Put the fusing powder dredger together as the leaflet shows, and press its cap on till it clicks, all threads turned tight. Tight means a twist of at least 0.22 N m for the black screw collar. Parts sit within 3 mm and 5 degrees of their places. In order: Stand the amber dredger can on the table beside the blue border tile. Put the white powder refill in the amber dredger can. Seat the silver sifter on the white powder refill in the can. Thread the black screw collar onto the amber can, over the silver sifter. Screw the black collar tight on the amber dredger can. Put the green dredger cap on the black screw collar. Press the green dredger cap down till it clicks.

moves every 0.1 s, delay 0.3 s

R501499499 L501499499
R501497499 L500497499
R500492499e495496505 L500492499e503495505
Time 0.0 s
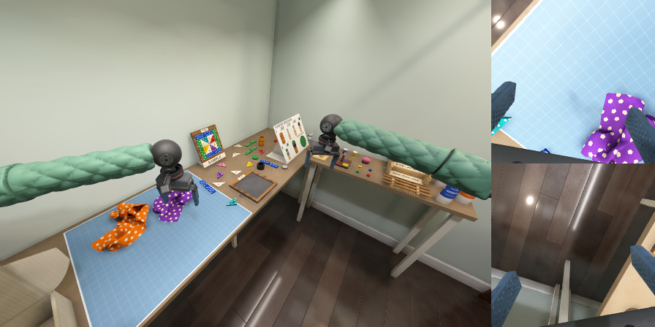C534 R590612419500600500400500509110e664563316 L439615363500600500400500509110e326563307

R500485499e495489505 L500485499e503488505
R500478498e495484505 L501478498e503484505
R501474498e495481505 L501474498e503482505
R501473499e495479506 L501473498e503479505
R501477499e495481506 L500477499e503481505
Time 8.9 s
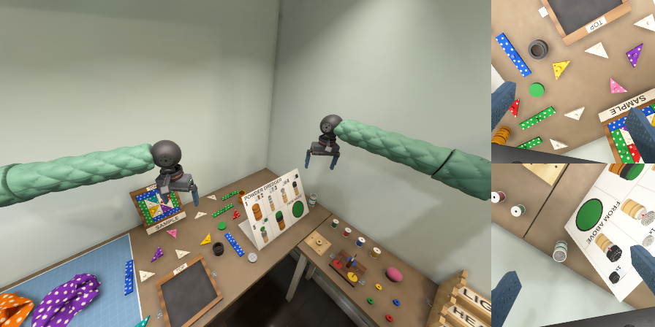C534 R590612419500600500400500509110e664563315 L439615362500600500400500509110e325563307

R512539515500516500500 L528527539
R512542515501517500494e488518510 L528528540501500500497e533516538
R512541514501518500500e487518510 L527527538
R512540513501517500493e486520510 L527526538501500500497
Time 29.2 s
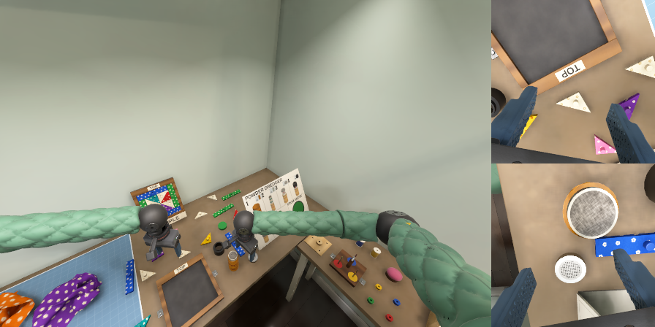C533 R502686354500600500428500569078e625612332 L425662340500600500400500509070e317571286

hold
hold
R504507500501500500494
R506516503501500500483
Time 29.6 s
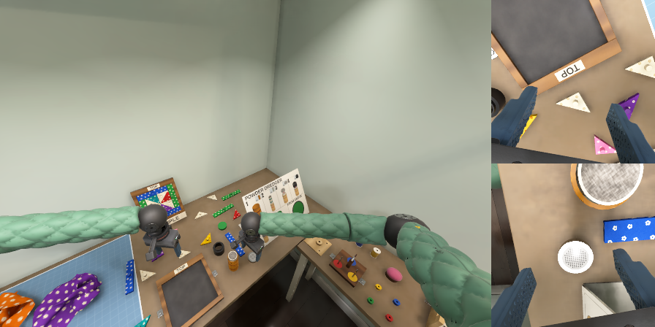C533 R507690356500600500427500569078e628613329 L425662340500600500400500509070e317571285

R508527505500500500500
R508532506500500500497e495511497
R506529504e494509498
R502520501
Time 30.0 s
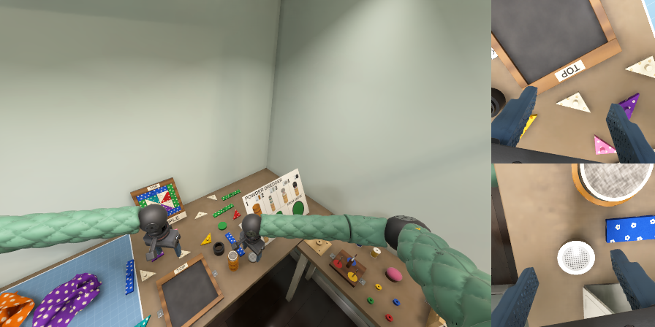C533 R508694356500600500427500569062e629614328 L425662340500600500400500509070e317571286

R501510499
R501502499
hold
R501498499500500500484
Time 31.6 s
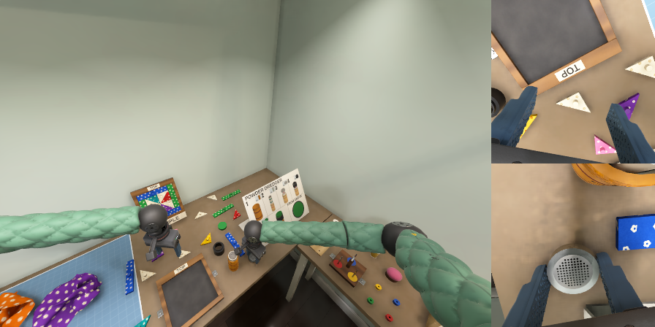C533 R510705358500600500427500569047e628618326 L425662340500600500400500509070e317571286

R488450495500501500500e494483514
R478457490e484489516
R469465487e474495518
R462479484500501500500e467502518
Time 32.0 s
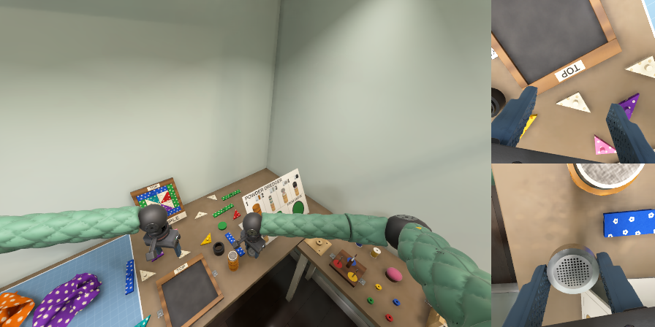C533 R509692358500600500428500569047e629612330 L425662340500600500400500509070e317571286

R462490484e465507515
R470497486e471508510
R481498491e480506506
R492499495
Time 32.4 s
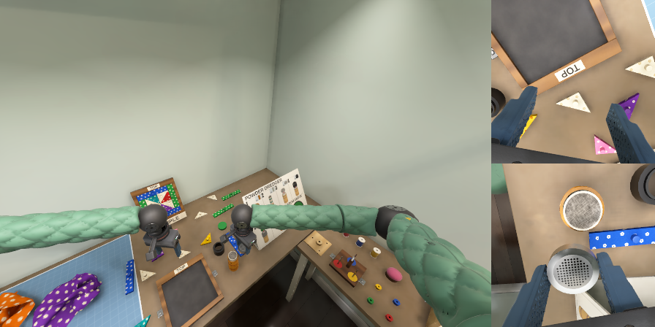C533 R498676354500600500428500570047e620609336 L425662340500600500400500509070e317571286

hold
hold
hold
R500508499
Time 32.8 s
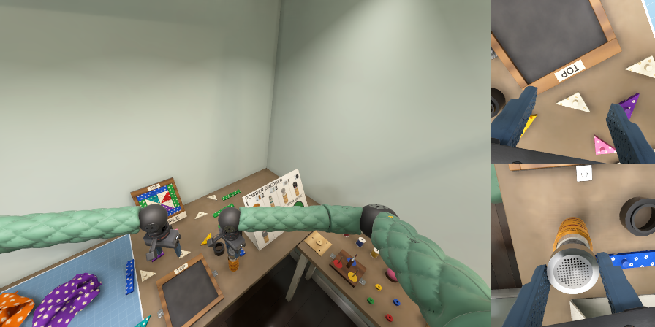C533 R487675349500600500429500570047e613611339 L425662340500600500400500509070e318571286

R500516499
R500518499
R501513499
R501510499
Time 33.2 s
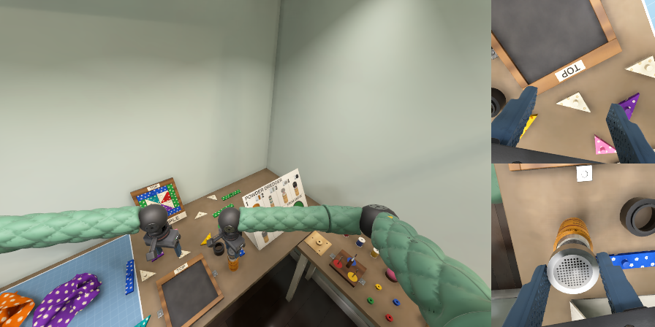C533 R487676349500600500429500570047e612612339 L425662340500600500400500509070e317571286

R501509499
hold
hold
hold
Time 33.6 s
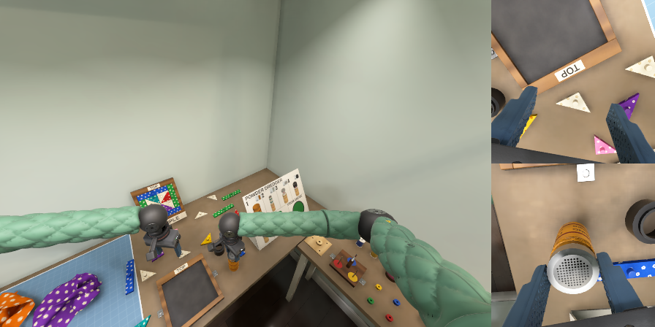C533 R487683349500600500429500570047e612616337 L425662340500600500400500509070e317571286

R501499499500500500517
hold
hold
hold
hold
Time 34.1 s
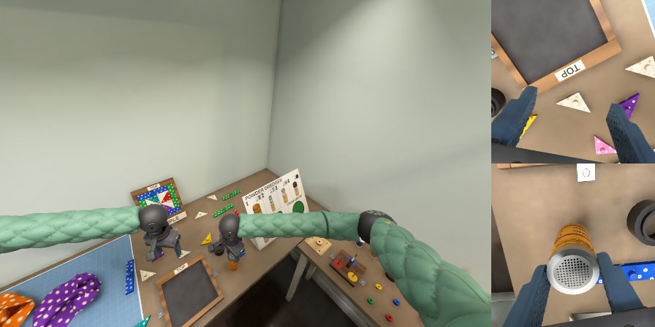C533 R487685349500600500429500570047e612616337 L425662340500600500400500509070e317571286

hold
R501490498500500500509e498495504 L508502502500499500500
R501481498499501501516e501491505 L517507507500498500506
R504478498496505504500 L529513514500496500500
R507481496493509508500 L538517520500495500509
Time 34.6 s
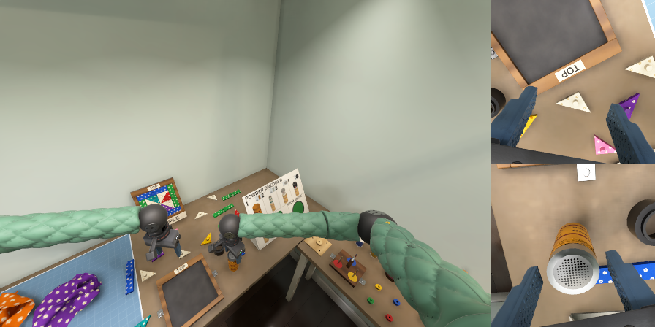C533 R487685349500600500429500570073e612616336 L425662340500600500400500509070e317571286

R509489494492511511500 L543519522500495500500
R509495493491512512500 L545519522501494500503e535526547
R509498493491513512500 L546521522501494500500
R509498494492513512500 L545522523501494500500
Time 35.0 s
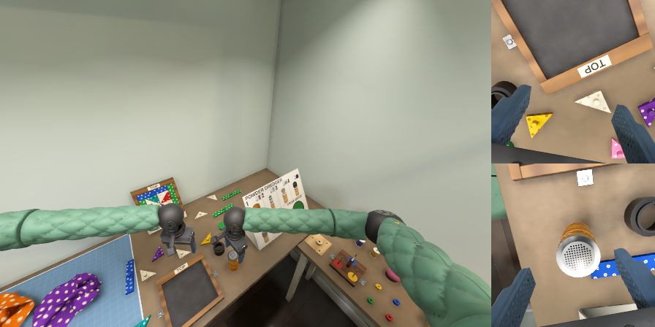C533 R488677348495600495434500575080e617615335 L436667346500600500400500504082e325579299

R508498494493513513500 L542522522500494500500
R508499494493513514500 L538521519500495500500
R508499495494513514500e525512471 L529516514501496500500
R509498496495513514500 L520511509501497500500
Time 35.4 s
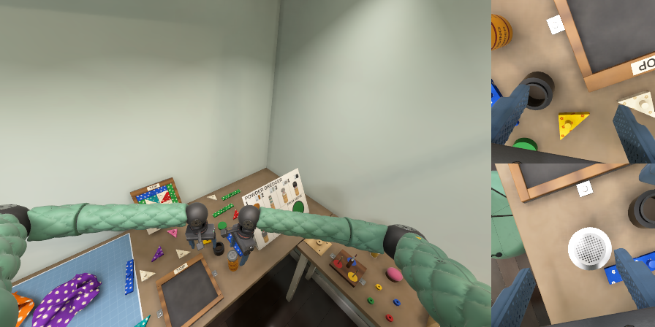C533 R492676346473595485451500587080e627620325 L456678357500600500400500494085e338590316

R508497496496513514500 L509504504
R508497496496513515500
R509497497496513515500 L500499499
R509498497497513515500
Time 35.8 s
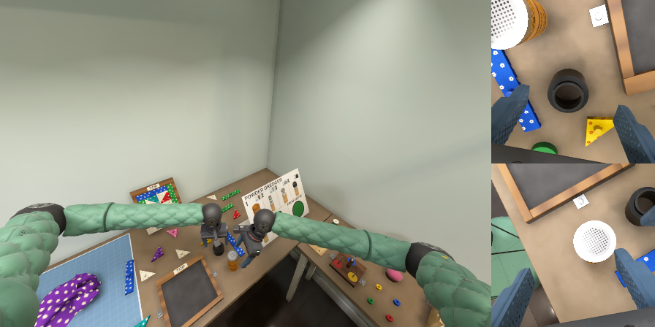C534 R494676344455588483465500594080e638625312 L466684362500600500401500489085e349598325

R509498497498513516500
R509497498499513515500
R510497499500513515500
R508498498500513515500
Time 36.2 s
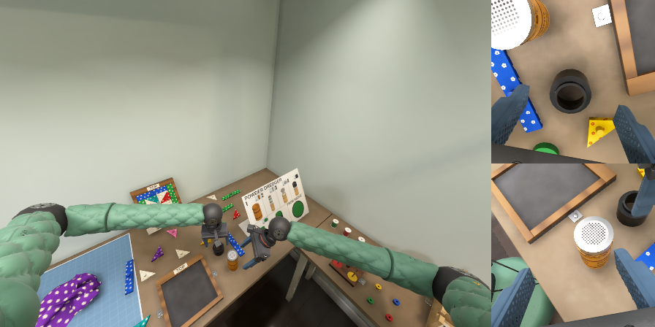C533 R498675343432573491487500599080e648631297 L466685363500600500401500489085e350599326

R504504499501513515500e508511468
R499511502502513515500
R493520504502512515500
R489524504502511514500
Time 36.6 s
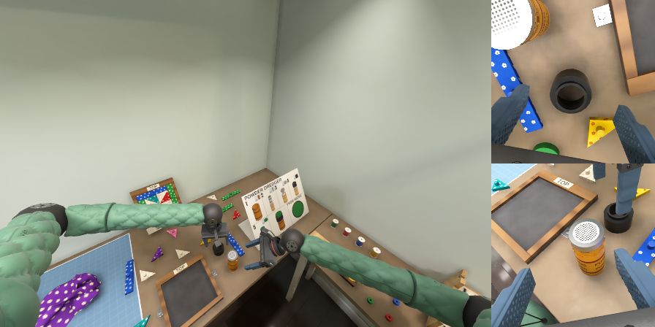C533 R501674343418557504505500600080e656635281 L466685363500600500401500489085e350599326

R489521504502509510500
R493514503502507506500
R496506501
R498502499501501502500
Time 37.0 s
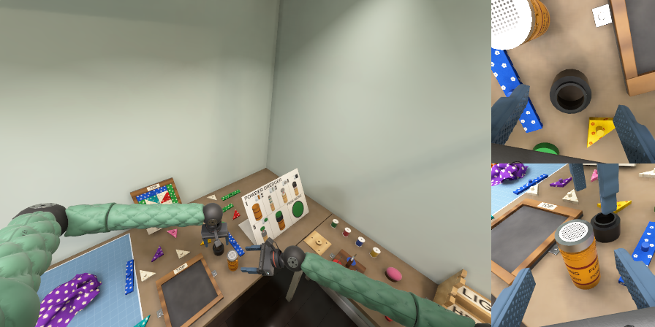C533 R499682345410540518520500598080e654643269 L466685363500600500401500489085e350599327

R500498499
R500498498500500500500
hold
R500498499
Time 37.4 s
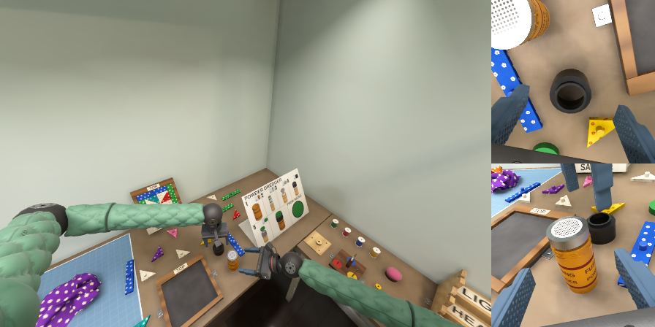C533 R497686346409534525526500597080e652647266 L466685363500600500401500489085e350599327

L501499500500500500496
L500504502
L499511505500500500486e506503504
L499520508e508506505
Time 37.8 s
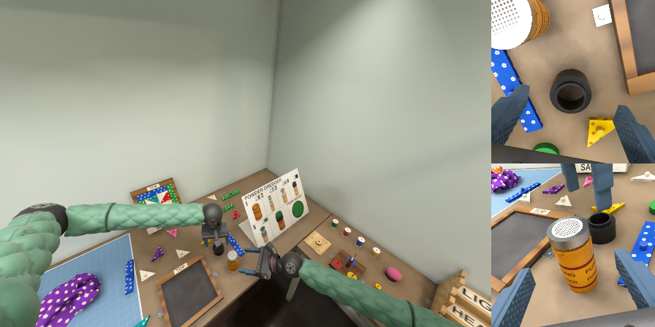C533 R497686346409534525526500597080e652647266 L466685363500600500401500489085e350599327

L499526510
L500527507
L500524503500500500497
L500519500
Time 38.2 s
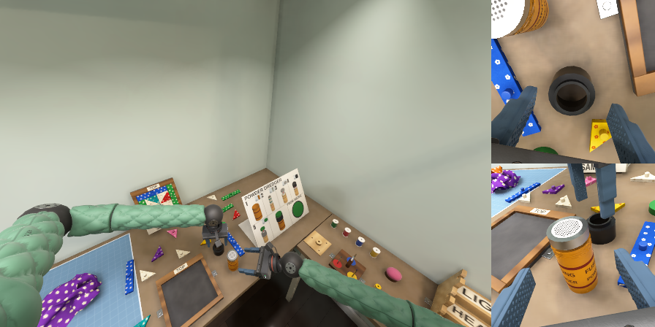C533 R497686346409534524526500597080e652647266 L466692367500600500401500489071e351600327

L500514498
L500507499
hold
hold
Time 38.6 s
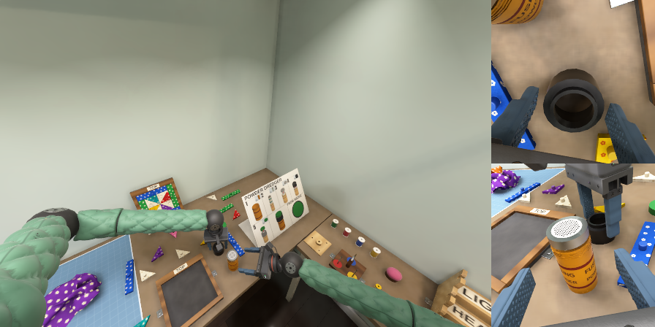C533 R497686346409534524526500597080e652647266 L466701368500600500401500489068e354605327

R500499499 L501499499500500500480
hold
hold
hold
hold
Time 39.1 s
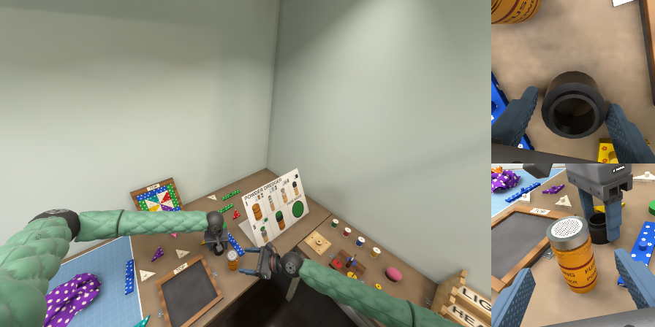C533 R497686346409534524526500597080e652647266 L466703368500600500401500489068e354606327

hold
L500498499501500500492
hold
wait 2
L501490498500497500500
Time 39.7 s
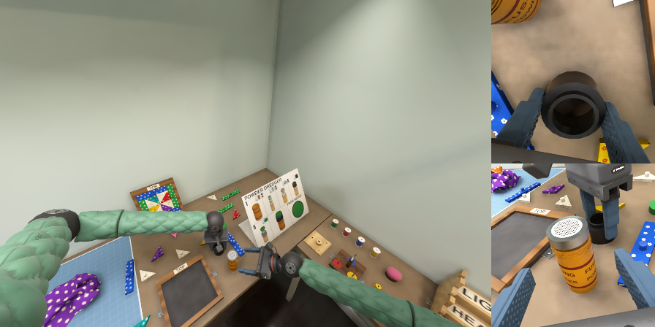C533 R497686346409534524526500597080e652647266 L466703368500600500401500489056e354606327

L502478497500494500500e499493503
L503463497500491500500e497487504
L505452496500488500500e495485504
L507448493500484500500e497487504
L510450489499482500500e501490506
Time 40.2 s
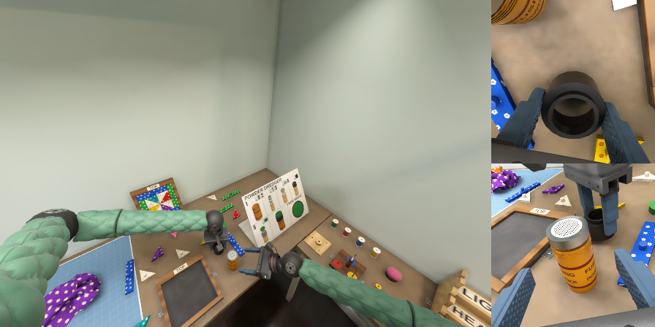C533 R497686346409534524526500597080e652647266 L466700368500600500401500486056e353605327

L515459485499481500500e505496507
L519472482500481500500e510502509
L523484479500481500500
L525492476500480500500
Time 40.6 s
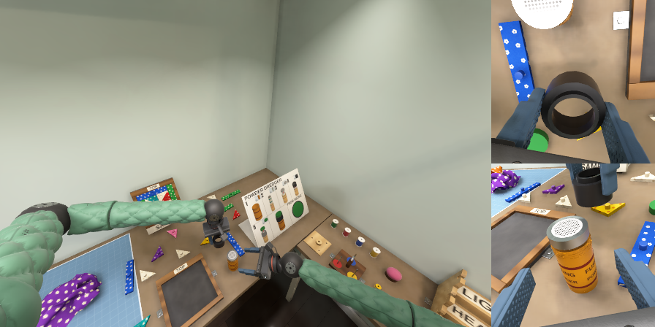C533 R497686346409534524526500597080e652647266 L468682366500600501406500467056e351599328

L525497475500481500500
L523498477500483500500
L518498482500487500500
L512498488500491500500
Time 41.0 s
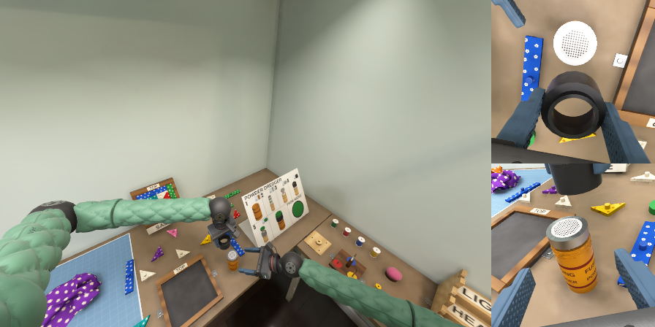C533 R497686346409534524526500597080e652647266 L476671358500600500419500442056e355601331

L507499493
L502499497
hold
hold
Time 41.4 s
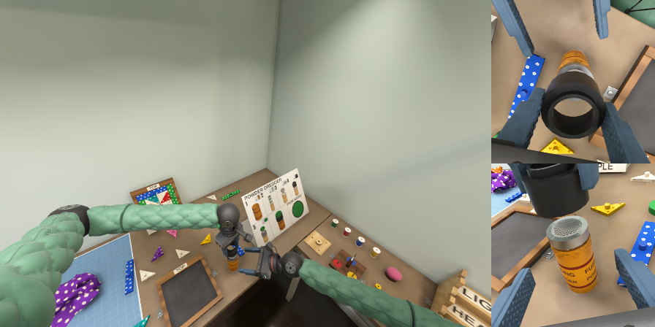C533 R497686346409534524526500597080e652647266 L485671350500600500435500424056e361607333

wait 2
R495504500 L499507500
R489510501500500500497 L498515500
R484515503 L498518499
R481516505e481512512 L499516499e503504500
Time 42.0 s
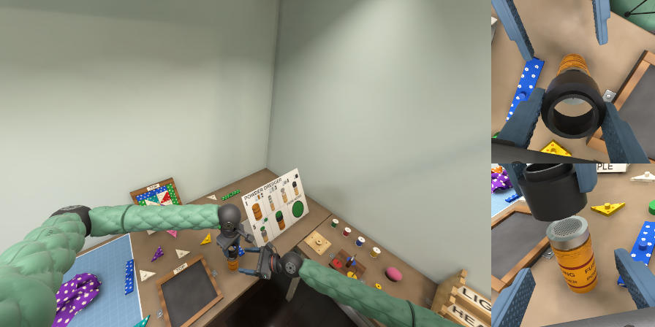C533 R497686346409534524526500597080e652647266 L486671349500600500435500424056e361608333

R479513504500500500494e480511512 L500514499
R481509504500500500489e481511511 L500512499
R484506503e483509509 L500511499
R486504503e486508508 L500510499
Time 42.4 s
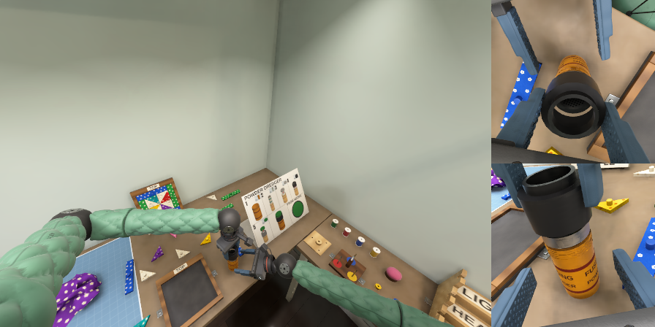C533 R491692348409534524526500597077e646651268 L485678350500600500435500424056e362610332

R492501501e491504506 L500505499
Re496502504
hold
R500499499500500500471
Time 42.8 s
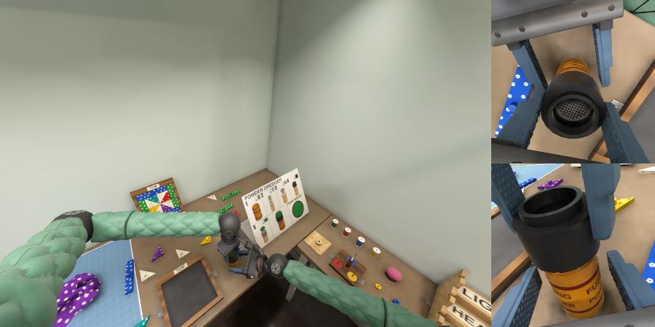C533 R484695349409534524526500597066e639655271 L485683350500600500435500424056e362612331

hold
hold
hold
hold
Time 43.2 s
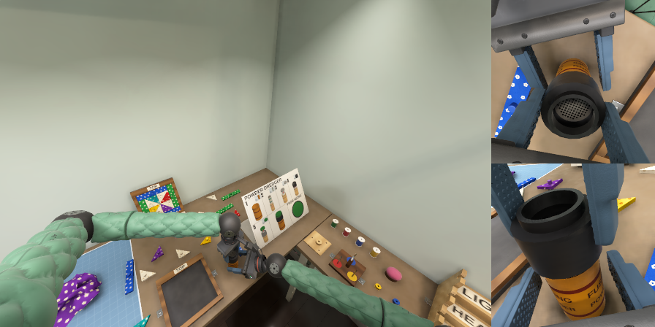C533 R483696350409534524526500597066e639656271 L485683350500600500435500424056e362612331

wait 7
R499498498
hold
hold
L501501499500523500500
L501501499500547500500
L501501500500559500500e505478516
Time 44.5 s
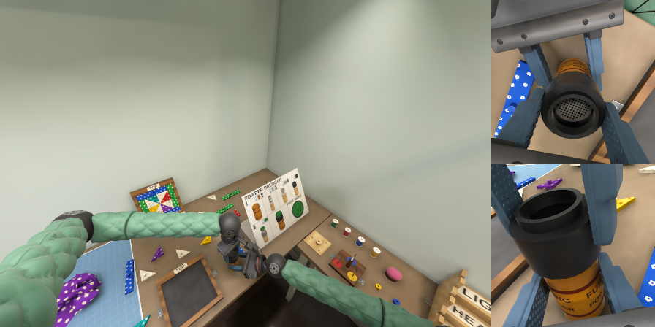C533 R483696350409534524526500597047e639656271 L485683350500600500435500424056e362612331

L501501499500561500500
L501501499501560500500e506478516
R499498498501500500500 L501501499501560500500
L501501499500560500500e507479515
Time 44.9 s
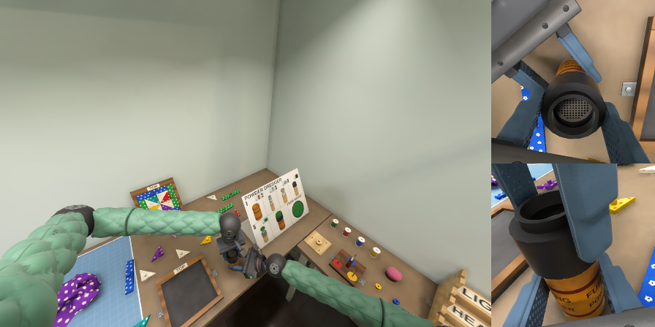C533 R483696350409534524526500597047e639656271 L486683350500600500405500468056e363607335

L501501499500560500500
L501501499500560500500e509478515
L501501499500559500500
L501501499501561500500e510477515
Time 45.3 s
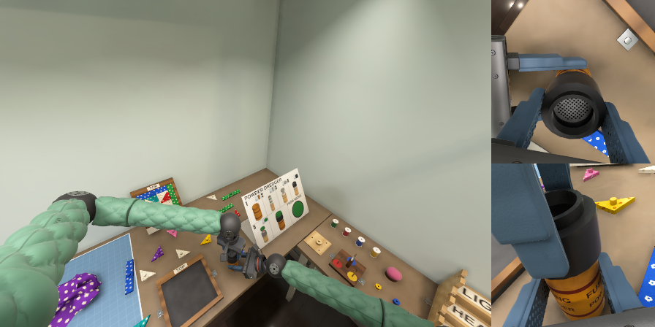C533 R483696350409534525526500596047e639656271 L486683350500600500414500551056e364597340

L501500499501561500500
L501500499500560500500
L500500499500560500500e512478513
L500500499501561500500
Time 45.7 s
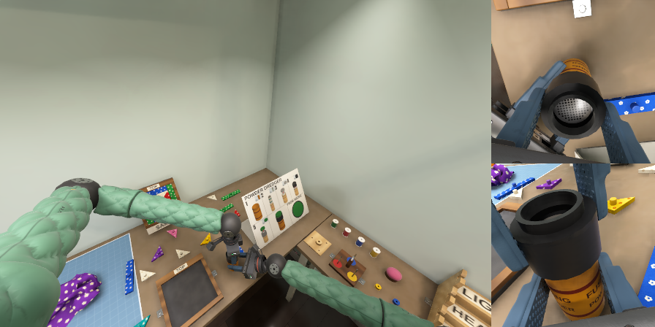C533 R483696350409534525526500596047e639656271 L486683349500600500484500599056e367588346

L500500499501559500500e514475514
L500500499501560500500
L500500499500560500500
L500500499500561500500e517475513
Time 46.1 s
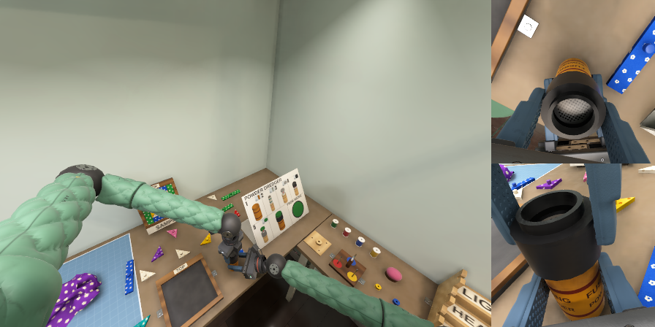C533 R483696350409534525526500596047e638656270 L486684349500600500556500583056e371578351

L500500499501559500500
L500500499501560500500
L500500499500560500500e521475512
L500500500500560500500
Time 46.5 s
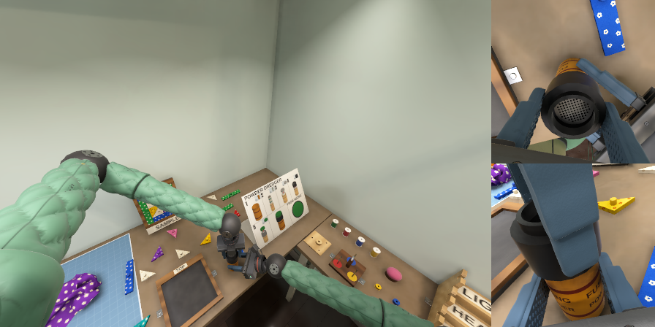C533 R483696350409534525526500596047e638656270 L485684349500600500600500501056e376568356

L500500500500557500513
L500500500500536500500
hold
hold
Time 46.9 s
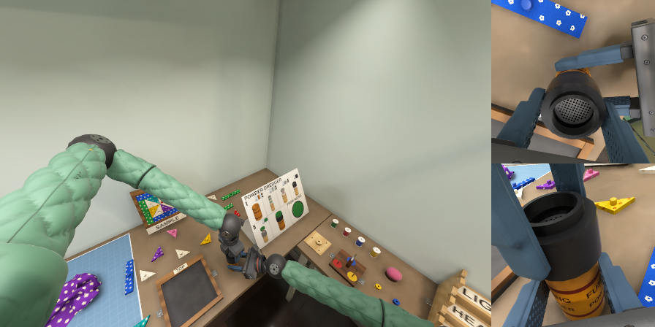C533 R483696350409534525526500596047e638656270 L485684349500600500573500432056e383556360

hold
hold
R500498499
L500499498500497500500
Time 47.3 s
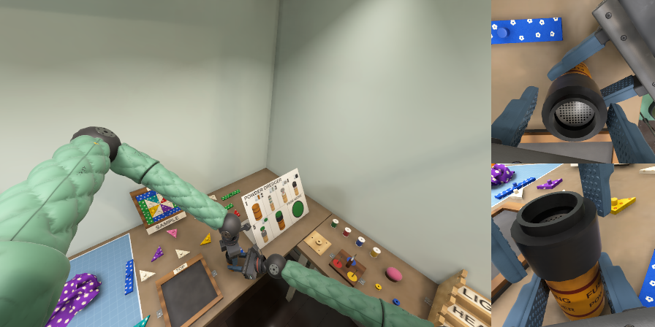C533 R483696349409534525526500597047e638656270 L485684349500600500538500408069e386553362

L500499498500477500500e495509498
L500498499501456500500
L500498499501444500500
L500498499500443500500
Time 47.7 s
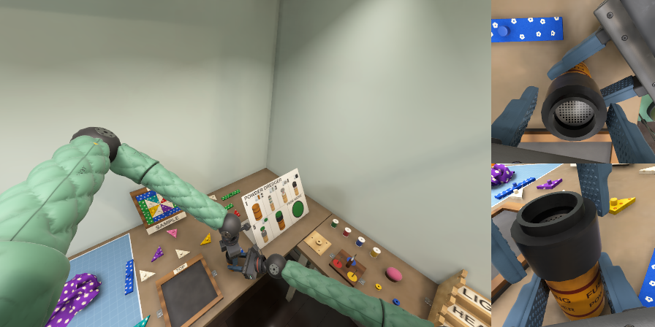C533 R483696349409534525526500597047e638656270 L485684349500600500540500408069e386553362

L500499499500443500500
L500499499500443500500e487526490
L501499499500442500500
L501499499501442500500e488524490
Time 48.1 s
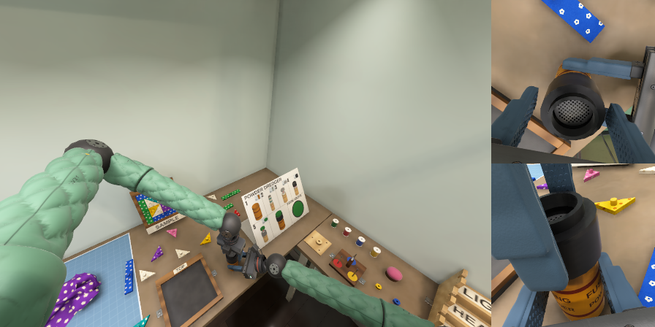C533 R483695350409534525526500597047e639656270 L485683349500600500594500467069e380561358

L500500499501442500500
L500499499500442500500e490523490
L500499499500443500500
L501499499500443500500
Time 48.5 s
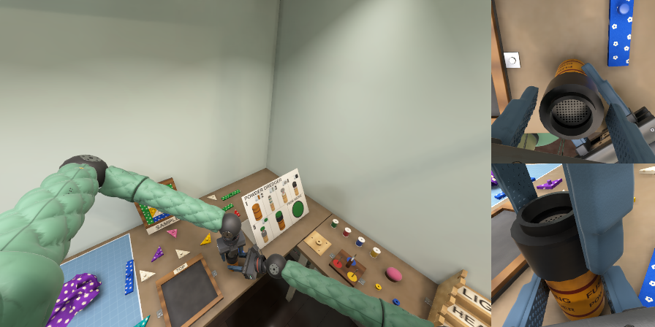C533 R483696350409534525526500597047e638656270 L486684349500600500588500548069e373573353

L500499499500443500500e493523489
L500499499500443500500
L501499499501444500500
L500499498500442500500e495522489
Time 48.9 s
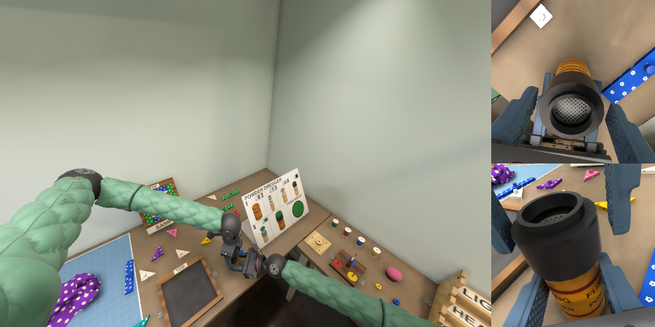C533 R483696350409534525526500597047e639656270 L486683349500600500522500598069e369582348

L500499499500442500500
L500499499500442500500
L501499498500442500500e496522488
L501499499500443500500
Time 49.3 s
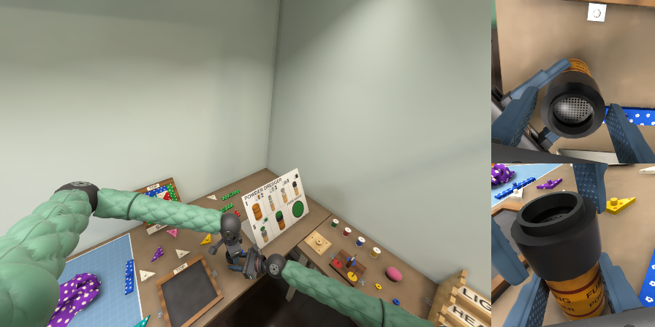C533 R483696350409534525526500597047e639656270 L485683349500600500443500582069e366592343

L501499499500442500500e499520489
L500499499501443500500
L500498499501443500500
L500499499500447500481e500520489
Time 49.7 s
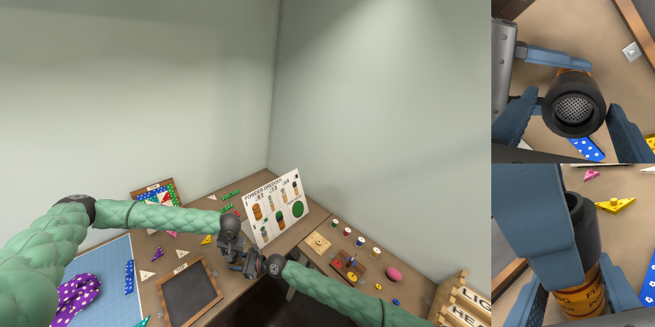C533 R483696350409534525526500597047e639656271 L486684349500600500401500512069e364601338

L501499499500466500500
hold
L501500499500498500500
L501499499500504500500
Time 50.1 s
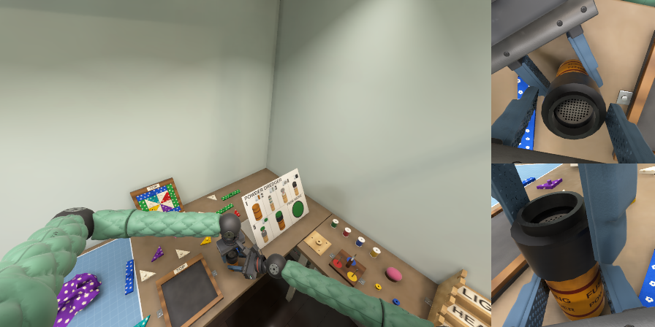C533 R483696350409534525526500597047e639656271 L486684349500600500417500445068e362610332

L501500499500523500492
L501500499500545500500e503484512
L501500499500557500500
L501500499500558500500e505477516
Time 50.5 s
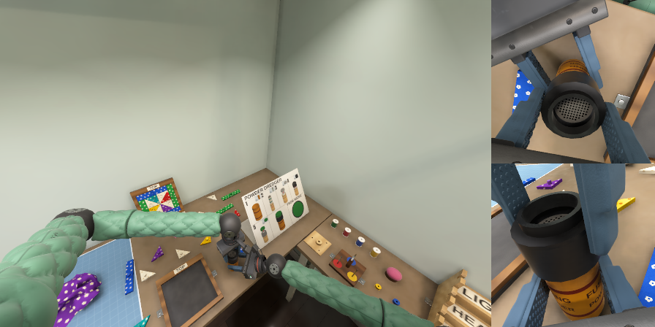C533 R483696350409534525526500596047e639656271 L486683349500600500421500439056e363610332

L500500499501557500500
L500500499501558500500
L500500499500557500500e506479514
L500500499500557500500
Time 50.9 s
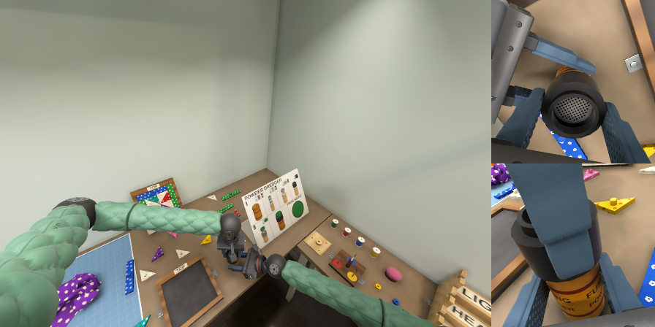C533 R483696350409534525526500596047e639656271 L486684350500600500401500514056e364603337

L500499499500559500500e508477515
L500499499500557500500
L500499499500558500500e510478514
L500499499501557500500
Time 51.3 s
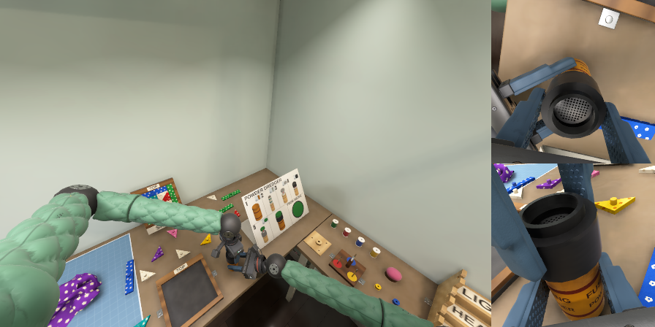C533 R483696350409534525526500596047e638656271 L486684350500600500436500577056e365594342

L500499499501558500500e510477513
L500499499500558500500
L500499500500557500500e513477513
L500499500501557500500
